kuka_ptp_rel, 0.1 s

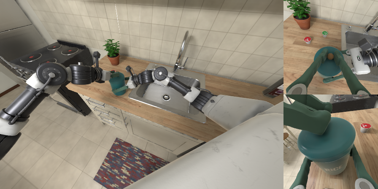R joints 65 26 -38 88 -46 -17 -133, 712 -57 60, 52 72 -47, 81 -58 0, 111. L joints 88 16 -56 93 -52 -39 -97, 708 -60 167, 59 -57 -57, -70 -72 0, 19. Torso joints 478. Camera 180 -29 555, 59 -24 -77, -38 -92 0

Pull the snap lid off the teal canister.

R: GRIP(101.1)
L: PTP_REL {A1 0.41, A2 -0.09, A3 0.25, A4 0.11, A5 -0.74, A6 -0.01, A7 0.63}
L: GRIP(0.5)
